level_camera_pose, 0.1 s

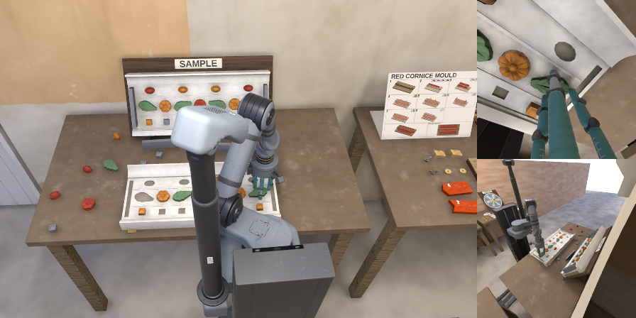R 111 1268 910, 0 100 0, 16 0 99, 49. Base. Camera 1314, 1 76 64, 100 -2 0
R528817477500600500516500599049 B500500500

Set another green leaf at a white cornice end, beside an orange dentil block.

R528817477500600500516500599059
